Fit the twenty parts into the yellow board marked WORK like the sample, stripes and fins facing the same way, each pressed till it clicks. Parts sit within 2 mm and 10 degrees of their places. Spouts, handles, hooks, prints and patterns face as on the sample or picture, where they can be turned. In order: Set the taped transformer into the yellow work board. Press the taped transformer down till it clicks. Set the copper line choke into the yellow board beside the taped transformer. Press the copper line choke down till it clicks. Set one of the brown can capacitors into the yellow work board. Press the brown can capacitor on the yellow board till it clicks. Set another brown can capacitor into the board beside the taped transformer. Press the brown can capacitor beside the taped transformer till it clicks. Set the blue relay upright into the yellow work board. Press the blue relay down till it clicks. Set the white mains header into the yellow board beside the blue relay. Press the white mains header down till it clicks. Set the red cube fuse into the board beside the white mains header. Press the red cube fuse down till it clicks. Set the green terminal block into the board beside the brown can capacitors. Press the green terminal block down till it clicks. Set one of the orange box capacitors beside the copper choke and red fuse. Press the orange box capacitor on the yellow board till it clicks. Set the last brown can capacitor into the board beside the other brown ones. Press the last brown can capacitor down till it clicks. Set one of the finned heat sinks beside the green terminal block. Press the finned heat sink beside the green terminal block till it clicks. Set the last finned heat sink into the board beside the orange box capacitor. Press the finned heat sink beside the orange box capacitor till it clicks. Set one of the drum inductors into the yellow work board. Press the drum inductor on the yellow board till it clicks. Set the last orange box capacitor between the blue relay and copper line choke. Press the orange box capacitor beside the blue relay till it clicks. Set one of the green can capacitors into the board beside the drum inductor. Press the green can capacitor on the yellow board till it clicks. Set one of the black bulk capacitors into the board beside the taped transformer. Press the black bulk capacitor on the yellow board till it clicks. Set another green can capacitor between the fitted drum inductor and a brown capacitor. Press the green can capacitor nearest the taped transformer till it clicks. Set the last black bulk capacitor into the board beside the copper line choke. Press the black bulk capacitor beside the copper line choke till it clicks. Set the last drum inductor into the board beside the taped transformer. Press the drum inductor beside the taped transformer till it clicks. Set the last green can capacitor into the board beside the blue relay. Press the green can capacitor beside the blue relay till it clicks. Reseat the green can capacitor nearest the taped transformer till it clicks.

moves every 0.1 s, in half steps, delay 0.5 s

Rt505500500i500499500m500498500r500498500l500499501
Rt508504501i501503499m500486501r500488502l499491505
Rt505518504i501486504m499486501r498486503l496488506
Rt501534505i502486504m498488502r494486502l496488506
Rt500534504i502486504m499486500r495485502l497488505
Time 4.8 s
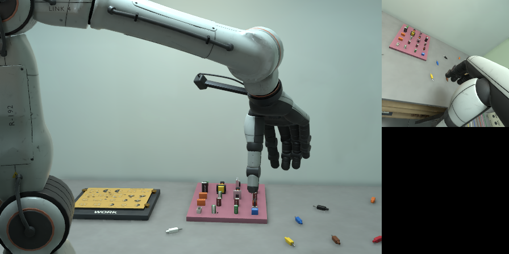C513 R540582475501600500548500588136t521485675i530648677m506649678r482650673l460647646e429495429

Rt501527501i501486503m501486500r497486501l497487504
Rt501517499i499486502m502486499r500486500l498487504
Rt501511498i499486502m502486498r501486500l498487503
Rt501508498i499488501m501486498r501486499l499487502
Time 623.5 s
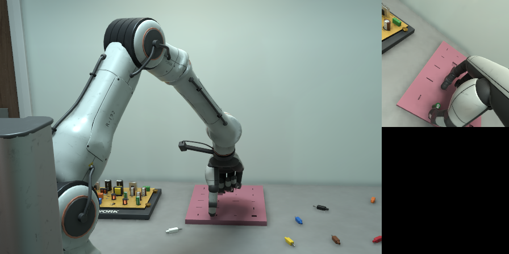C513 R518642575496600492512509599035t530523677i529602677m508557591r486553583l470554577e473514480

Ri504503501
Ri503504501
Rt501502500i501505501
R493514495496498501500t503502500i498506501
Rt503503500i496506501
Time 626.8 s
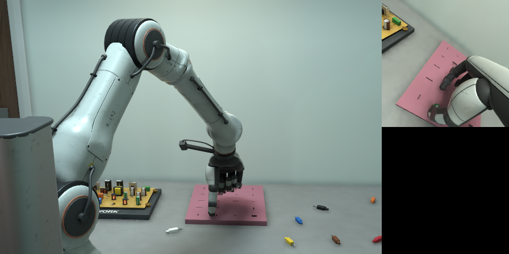C513 R519641575496599490512510599031t533525678i531598678m508557591r486553583l470554577e473514481

Rt503513499i503510502
Rt503512499i504507502
Ri505503502
Rt501512498i504501502
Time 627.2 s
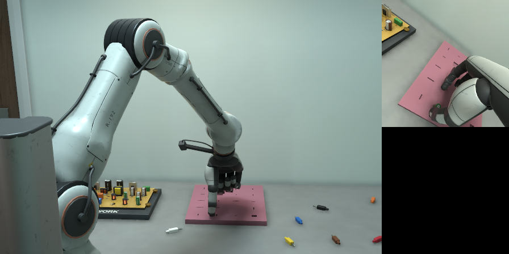C513 R518642575496599490511510599030t530527678i528601677m508557591r486553583l470554577e473514481

Ri503499501
Rt497513498i500499501
Rt496513498i498500501
Rt494514498i496501501
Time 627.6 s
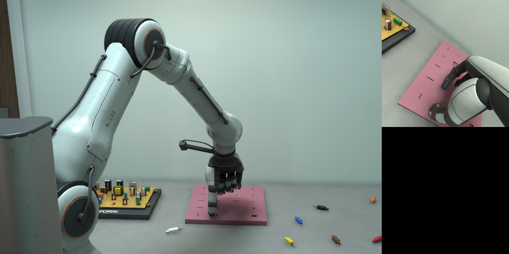C513 R519641575496599490511510599030t533528678i530602677m508557591r486553583l470554577e473514481

Ri496502501
Rt495514498i496504501
Rt498514498i498506501
Rt500514498i500508502
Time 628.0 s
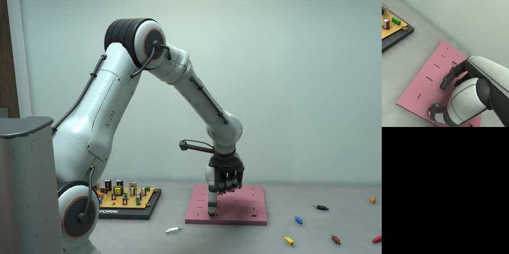C513 R519641575496599490512510599031t534526678i532600678m508557591r486553583l470554577e473514481

Rt502513498i503510502
Rt504513498i505511502
Rt504512498i505512501
Ri505513501
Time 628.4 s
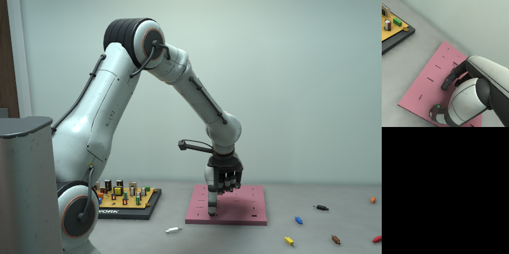C513 R518641575496599490511510599030t529527678i527600678m508557591r486553583l470554577e473514481

Rt501512498
Rt499512498i501510501
Rt497512498i498507501
Rt496512498i496504501
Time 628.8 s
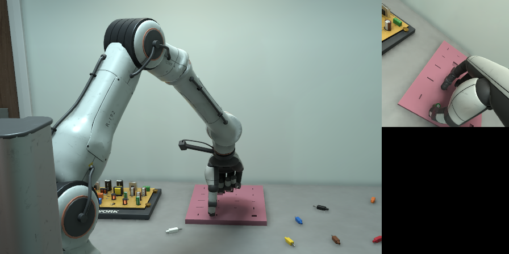C513 R519641575496599491512510599030t533528678i530601678m508557591r486553583l470554577e473514480

Rt496512498i496500501
Rt496512498i496497501
Rt498512499i498495501
Rt500513499i500495501
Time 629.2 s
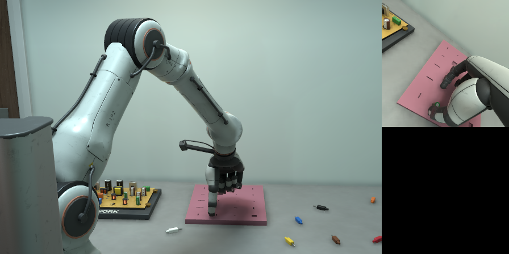C513 R519642575496599490512510599030t534528678i531602677m508557591r486553583l470554577e473514481

Rt502513498i502497501
Rt504513498i504500502
Rt504513498i504504502
Ri505508501
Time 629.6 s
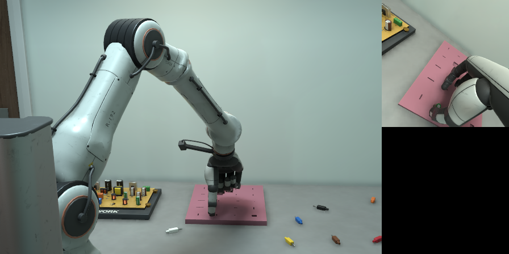C513 R518641575496599490511510599030t530527678i527600677m508557591r486553583l470554577e473514481

Rt501513498i503510501
Rt499513498i501510500
Rt497513498i498512501
Rt495512498i496513501
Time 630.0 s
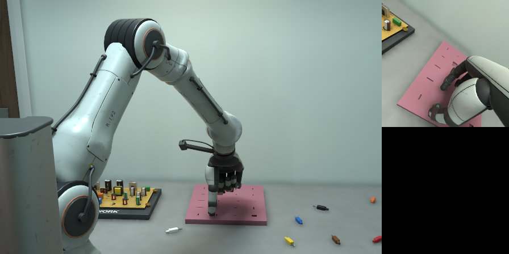C513 R519641575496599491512510599030t533527678i531598678m508557591r486553583l470554577e473514481

Rt494512498i496511501
Ri496510501
Ri498507501
Rt500511499i501504502
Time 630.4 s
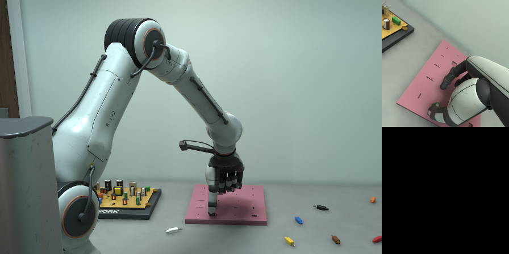C513 R519642575496599490512510599029t534528678i531600677m508557591r486553583l470554577e473514481

Rt502511499i504501502
Rt503511499i504499502
Rt503511498i504499501
Rt502512498i503500501
Ri502501501
